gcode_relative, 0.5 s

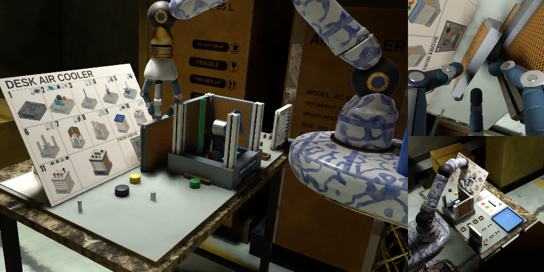R 557 227 174, 0 0 -100, -100 -1 0, 39, tips 0 -28 146, 24 14 147, -23 14 147. Base. Camera -36 998 437, 48 -82 -32, -85 -52 6

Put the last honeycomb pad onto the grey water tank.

G91 G1 X-0.7 Y-1.3 Z-31.1 A0.0 B0.0 C0.5 S20.3
M100 (thumb) 0.0 8.3 0.0
M100 (index) -6.3 -3.8 0.0
M100 (middle) 6.1 -4.1 0.1
